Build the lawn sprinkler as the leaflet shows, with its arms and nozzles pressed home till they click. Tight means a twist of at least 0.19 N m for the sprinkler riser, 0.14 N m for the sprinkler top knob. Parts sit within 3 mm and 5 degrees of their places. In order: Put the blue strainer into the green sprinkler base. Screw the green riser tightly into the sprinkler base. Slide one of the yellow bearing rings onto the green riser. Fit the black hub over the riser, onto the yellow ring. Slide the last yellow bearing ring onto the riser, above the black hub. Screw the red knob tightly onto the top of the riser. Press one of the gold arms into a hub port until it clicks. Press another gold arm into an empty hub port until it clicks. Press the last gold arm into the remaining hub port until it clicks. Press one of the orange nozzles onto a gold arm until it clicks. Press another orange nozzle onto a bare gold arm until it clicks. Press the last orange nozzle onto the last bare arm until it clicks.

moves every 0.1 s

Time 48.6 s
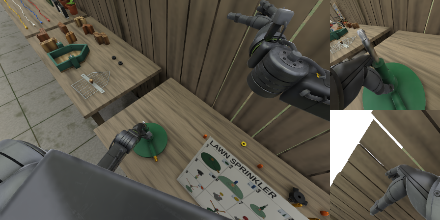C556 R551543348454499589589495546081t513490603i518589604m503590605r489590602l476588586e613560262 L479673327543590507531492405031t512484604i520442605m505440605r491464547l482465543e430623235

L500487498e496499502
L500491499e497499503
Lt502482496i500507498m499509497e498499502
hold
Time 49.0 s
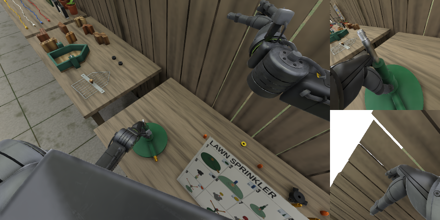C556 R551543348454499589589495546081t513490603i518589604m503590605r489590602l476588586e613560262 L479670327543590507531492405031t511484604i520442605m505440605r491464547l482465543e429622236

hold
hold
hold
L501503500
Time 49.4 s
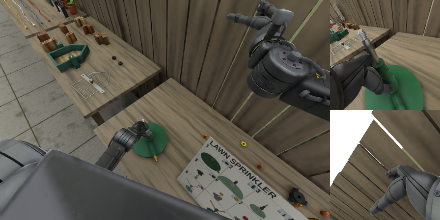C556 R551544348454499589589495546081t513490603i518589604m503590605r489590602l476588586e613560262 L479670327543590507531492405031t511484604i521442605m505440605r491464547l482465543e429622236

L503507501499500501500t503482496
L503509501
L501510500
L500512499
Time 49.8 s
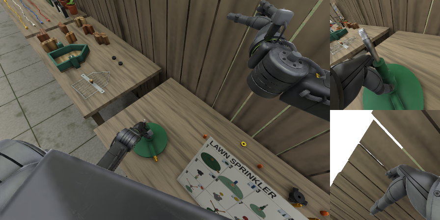C556 R551544348454499589589495546081t513490603i518589604m503590605r489590602l476588586e613560262 L479673327543590506531491405031t513484604i521442605m505440605r491464547l482465543e430623237

L500513499
L500510499
hold
hold
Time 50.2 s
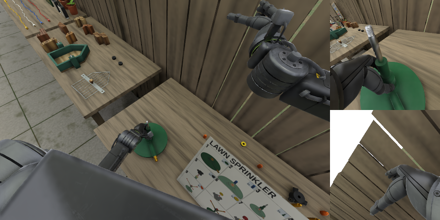C556 R551544348454499589589495546081t513490603i518589604m503590605r489590602l476588586e613560262 L479676328543590506531492405031t514484604i521442605m505441605r491464547l482465543e431623237

hold
hold
L499502499
hold
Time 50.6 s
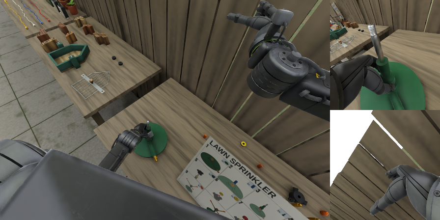C556 R551544348454499589589495546081t513490603i518589604m503590605r489590602l476588586e613560262 L479676328543590506531492405031t514485604i521442605m505441605r491464547l482465543e431623237

hold
Lt499482496i498507499
hold
L499499499
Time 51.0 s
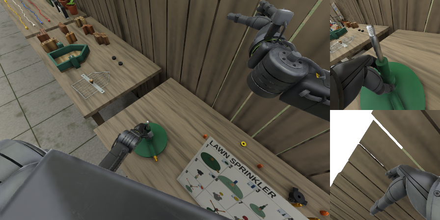C556 R551544348454499589589495546081t513490603i518589604m503590605r489590602l476588586e613560262 L479676328543590506531492405031t514485604i520442605m505441605r491464547l482465543e431623237

L499492499
L499486499
L499483499
L499484498
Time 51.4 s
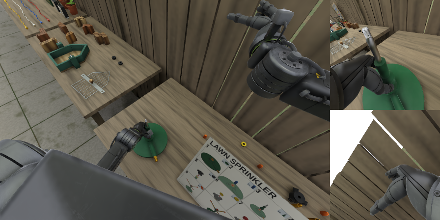C556 R551544348454499589589495546081t513490603i518589604m503590605r489590602l476588586e613560262 L479672327543590506531491405031t512484604i520442605m504440605r491464547l482465543e431623236

L500489498
L500493499
L500496500
hold
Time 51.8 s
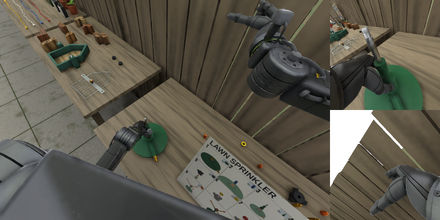C556 R551544348454499589589495546081t513490603i518589604m503590605r489590602l476588586e613560262 L479670327543590506531491405031t512484604i520442605m504440605r491464547l482465543e430623237

hold
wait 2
L498503498502500500500
L497507498504500500500
L497509498504500500500
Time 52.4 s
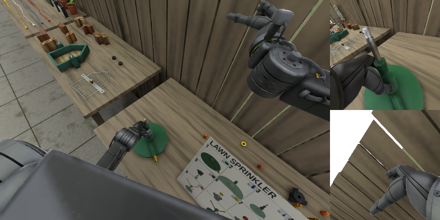C556 R551544348454499589589495546081t513490603i518589604m503590605r489590602l476588586e613560262 L479671327543590507531493405031t512484604i520442605m504440605r491464547l482465543e430623236

L498509498
L499509499e500501501
L499509499e500501502
L499508499e501501502
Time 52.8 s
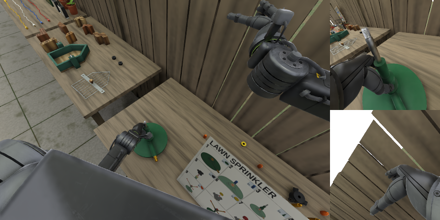C556 R551543348454499589589495546081t513490603i518589604m503590605r489590602l476588586e613560262 L479674327543590509531495405031t512484604i520442605m504440605r491464547l482465543e430623235

L500507499e502501502
L500505499e502501502
Le501500501
hold
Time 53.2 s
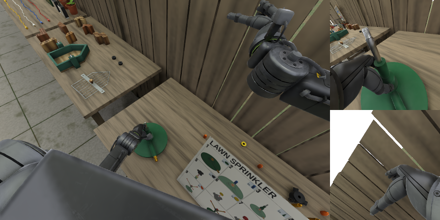C556 R551543348454499589589495546081t513490603i518589604m503590605r489590602l476588586e613560262 L479676327543590509531495405031t512484604i520441605m504440605r491464547l482465543e431623235

hold
hold
L501499501501521500500
L503499502501543500500
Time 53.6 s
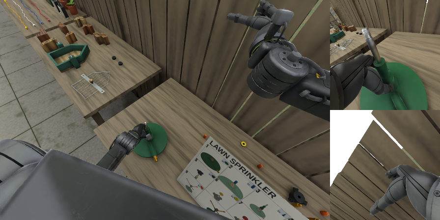C556 R551543348454499589589495546081t513490603i518589604m503590605r489590602l476588586e612560262 L479676328543590505519496402030t511484604i520442605m504440605r491464547l482465543e428623237

L503499502500559500500
L501499501499562500500t504483497i499507498m501510497
L497500501499558500500
L492500502499552501500i500501499m500510497
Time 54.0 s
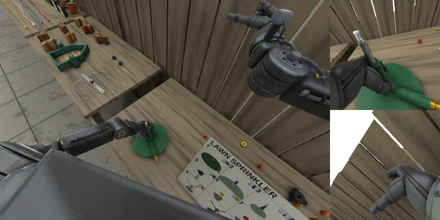C556 R551544348454499589589495546081t513490603i518589604m503590605r489590602l476588586e613560262 L482677326535590474449496414023t515480604i519448604m506441605r491464547l482465543e404606271

L491500504500550502500t500486497
L494498504500555501500t495487497i500501500
L497497504500560499500t495487497m499508498
L499497504499564498500
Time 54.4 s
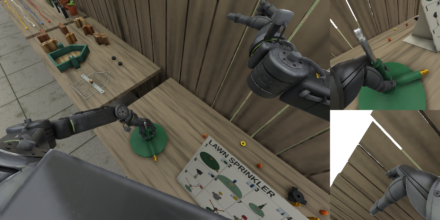C556 R551543348454499589589495546081t513490603i518589604m503590605r489590602l476588586e612560263 L479677326511591459407495463024t520479604i520445604m506440605r491464547l482465543e406600290

L500497504499565498500t495488496m499510497
L502497503500565499500e558501543
L502497503500555500500e551492540
L502497504500534501500
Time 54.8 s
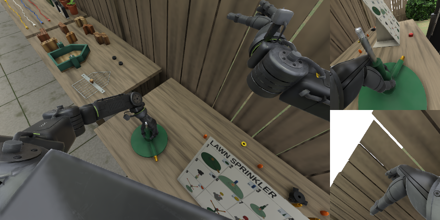C556 R551543348454499589589495546081t513490603i518589604m503590605r489590602l476588586e613560263 L479677326483590461406496533024t520479604i520445605m505440605r491464547l482465543e424601302

hold
L501497504500505501500
hold
hold
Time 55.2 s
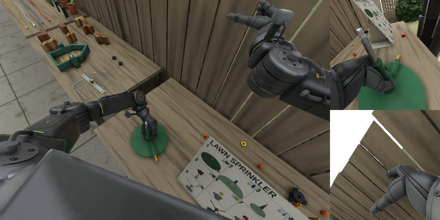C556 R551543348454499589589495546081t513490603i518589604m503590605r489590602l476588586e613560263 L479677326480590462408496540024t520479604i520445605m505439605r491464547l482465543e428600305

hold
L502497506495500500500t496494498i499503499m500506498e514497509
L502496507490500500500t500499500i500501500m500501500e525493516
L502496508490498500500t500501500i500499500m500499500e523492515
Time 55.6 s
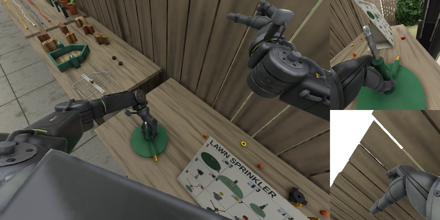C556 R551543348454499589589495546081t513490603i518589604m503590605r489590602l476588586e613560263 L479677326480587455408499540027t522480604i520443605m506438606r491464547l482465543e432600307

L502496507495492500500t499501500i500499500m500499500e506492510
L500498504498474500500t498501500i499500500m500499500e475494496
L496499501500454500500t498500500i499501500m500498500e448494482
L494499499500440500500t495505500i499493500m500493500r500501502l500501502e434493469
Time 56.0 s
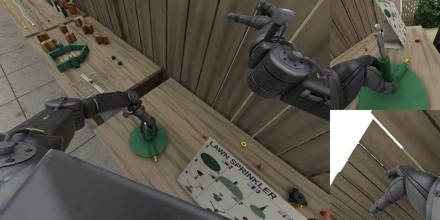C556 R551543348454499589589495546081t513490603i518589604m503590605r489590602l476588586e612560261 L479676327497586449400500506035t520485604i520439606m506436606r491464547l482465543e425597305

L493498498500434499500t493505500i499492499m500495499r500501503l500501503e433490463
L494498497500433499500t492505500i499492499r500503504
L495498496500434499500t495502500i500497500r500501505l501502503
L498498496500438499500t498500500l501502503
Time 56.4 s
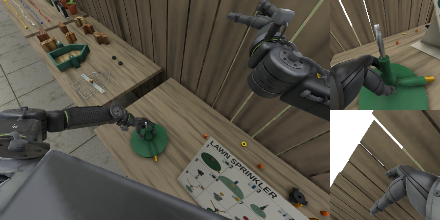C556 R551543348454499589588495546081t513490603i518589604m503590605r489590602l476588586e613560262 L478676327533586462425499434046t513490604i519431605m506432605r491467553l482467547e405592294

L500497495500443498500i501501500r500499503e485472507
L500497495500444497500r500500502e498480514
L496499494500440499500l500500501
L496501493499436501500t500495500i500505500m500505500r500500501l500499502
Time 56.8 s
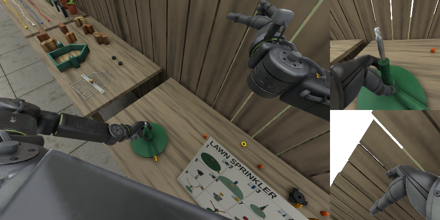C556 R551544348454499589589495546081t513490603i518589604m503590605r489590602l476588586e613560262 L479676327553585493486501401045t513489604i520432605m506432605r492466555l482468549e401586295

L497501491499434501500l500499501
L499501492499444501500t500495500i500505500
L500501494500464501500t500501500i500505500m500505500
Li500505500m500505500
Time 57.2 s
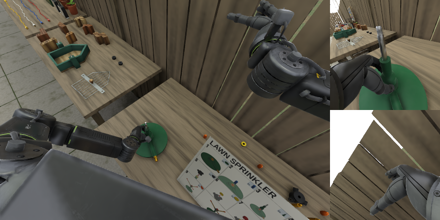C556 R551543348454499589589495546081t513490603i518589604m503590605r489590602l476588586e613560262 L478676327547585522544500410036t512486605i520438605m506438605r492466555l482467550e407595294

Li500499500
Lt501496500i499501500m499501500
L501499498t501488499i499504499m499503499r500500498l500500499
Lt501483497i499508499m499506498l501500498
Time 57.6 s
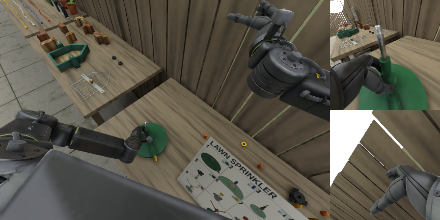C556 R551543348454499589589495546081t513490603i518589604m503590605r489590602l476588586e613560262 L478676326546586523545500411033t513484605i520438605m505439605r492466555l482467549e408596293

L501499499500501500500t501489498i500506499m500505498r500500497
L501499499500503500500t501489498i500508499m500507498l501499498
L500499501500514500500r500500498l501500498
L500499503501534500500r500500498l500500498e485476507
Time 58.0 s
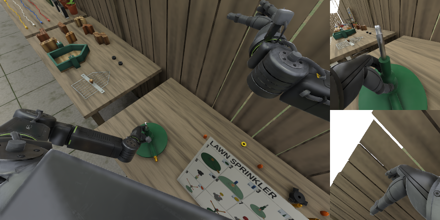C556 R551543348454499589589495546081t513490603i518589604m503590605r489590602l476588586e613560262 L478676326548586519537500407032t512484604i520439605m505440605r492466552l483467547e407595293

L501499504501552500500t501487497i499509498m500507498r500500498l500500498
L502498504501562500500t501485497r500500498l500500498
L502498503500562500500t502483496m501507498r500500498
L502499502500557501500t503482496r500499498l500499498
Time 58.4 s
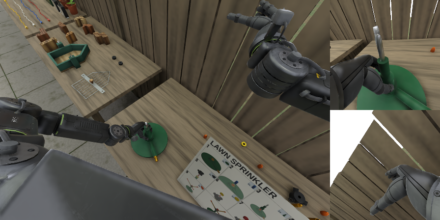C556 R551543348454499589589495546081t513490603i518589604m503590605r489590602l476588586e613560262 L480676327550585484468501405031t512485604i520442605m505440605r492466550l482467545e402586296

L500500502500551502500r500499498e498518482
L499500502500551502500i499505499m500507498
L500500502500556501500
L502499501500562500500e541522522
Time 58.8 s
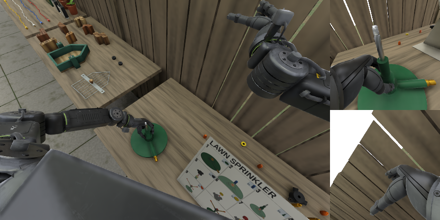C556 R551543348454499589589495546081t513490603i518589604m503590605r489590602l476588586e613560262 L479676327529586458417500444031t514483604i520441605m506440605r492465548l482466543e404593293

L504499501500566500500t500483496i499507498r500499499l500499499
L505499501500568500500e568509543
L505499499500568500500e577503543
L504498499500556500500t500492499i499504500m500505499e569497536
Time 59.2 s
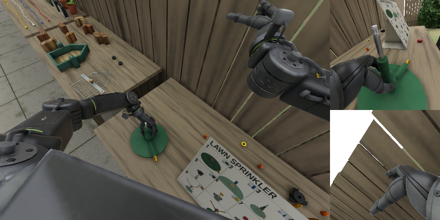C556 R551543348454499589589495546081t513490603i518589604m503590605r489590602l476588586e613560262 L479676326490586450402501521031t514483604i520441605m506439605r492465547l482465542e424597305

L503498500500535501500t500501500i500500501m500501500r500501501l500501501e547495523
L501499500500515501500i500499500m500499500
L500499500500501501500t500501500i500498500m500498500
L498499499500485500500t499501500i500498500m500498500e486496498
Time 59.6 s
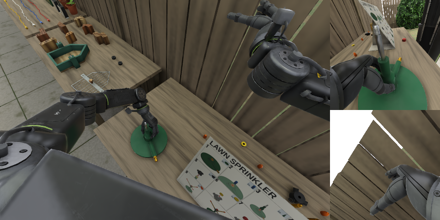C556 R551543348454499589589495546081t513490603i518589604m503590605r489590602l476588586e612560262 L479676327481586452408500538035t514486605i520438605m506437605r492466548l481466543e434595310

L497500499500463500500t499502500i500498500m500497500
L495500499500446500500t499504500i500495500m500495500r500500502l500500501
L494499499500436500500i500495500r500499504l500500503
L494498499500433499500r500500504l500501502
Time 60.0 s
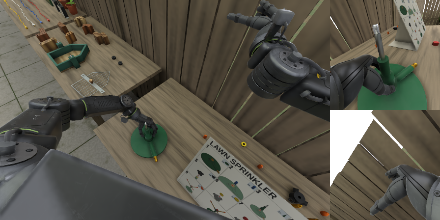C556 R551543348454499589588495546081t513490603i518589604m503590605r489590602l476588586e613560261 L479677327511586450403499478043t513489605i520433606m506433605r492465551l481466545e417594303

L494498498500432499500l501502503
L495498497500432499500r500500502l501501503
L498498496500432499500e474479490
L499497495501432498500r500500502e489486500
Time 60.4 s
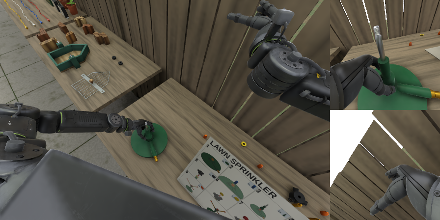C556 R551543348454499589588495546081t513490603i518589604m503590605r489590602l476588586e613560262 L480676327545585473448500414045t513490605i520432606m506432605r492465553l482467548e402588294

L497499494500432499500l500500502
L496500493500432500500t500495500i500505500m500505500r500501502
L497501491499433501500
L498501491499445501500t500495500i500505500
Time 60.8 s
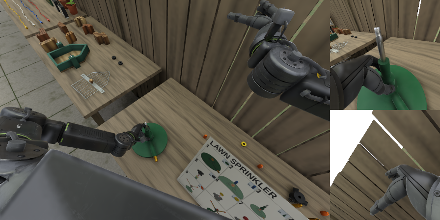C556 R551543348454499589589495546081t513490603i518589604m503590605r489590602l476588586e613560262 L479676327551585513526500403038t513487605i520437606m506436605r492466555l482467550e403591293

L499501493500466501500t500501500i500506500m500505500
L500500496500485501500i500506500
Li499501500m500502501
Lt500493499i499504499m499502499
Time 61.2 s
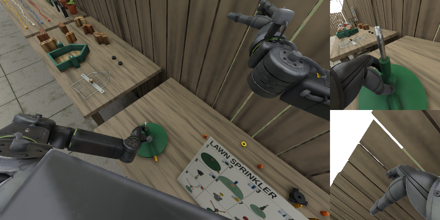C556 R551543348454499589589495546081t513490603i518589604m503590605r489590602l476588586e613560262 L478676326546586523545500411037t513488605i520439606m506439606r492466555l482467550e406597291

Lt501485498i499506498m499504498r500500498l500500498
Lt501481496i499509497m499507497l501500498
L500499498500501500500t501484497i499509498r500500497
L500499499500503500500i499511498m500508498l501499498
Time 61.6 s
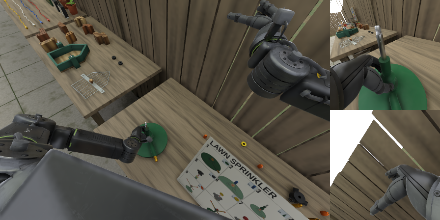C556 R551543348454499589589495546081t513490603i518589604m503590605r489590602l476588586e613560262 L478676326547586523544500410031t513483604i520439605m505439605r492466553l483467548e407597291

L500499501501518500500r500500498
L500499503501537500500r500500498l500500498
L501499504501554500500
L502499504500563500500t501484497r500500498l500500498
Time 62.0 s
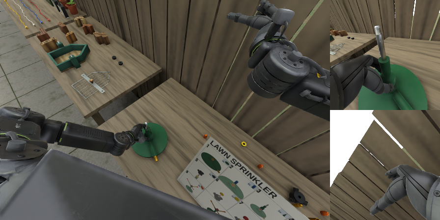C556 R551543348454499589589495546081t513490603i518589604m503590605r489590602l476588586e613560262 L479676327552585501501501400031t512484604i520440605m505440605r492466551l482467546e403591293

L503499504500567500500
L503499503500568501500m501506499r500500498l500500498
L503500502500568502500
L503500501500568502500t503482496i499508498r499499498l500499499
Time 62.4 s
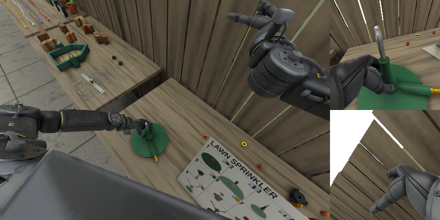C556 R551543348454499589589495546081t513490603i518589604m503590605r489590602l476588586e613560262 L479676327535586463428500431031t512484605i520441605m505441605r492467549l482467544e402589294

L504500500500567500500e546522525
L505500499500568499500e560517535
L506499498500568499500e571512538
L506499497500567500500t502486497r500499499l500499499e578507536
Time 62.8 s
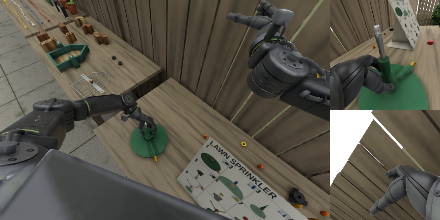C556 R551544348454499589589495546081t513490603i518589604m503590605r489590602l476588586e613560261 L479676327498586449400501505031t513483604i520439605m506439605r491466548l482466544e419595303

L504499497500552501500t501494499i499505499m500503499e565502528
L502499497500531501500t500501500i501500500m500501500r500501500l500501500e542498517
L500499498500511501500t500501500i500499500m500499500r500501501l500501501
L499499498500499500500t500501500i500498500m500498500
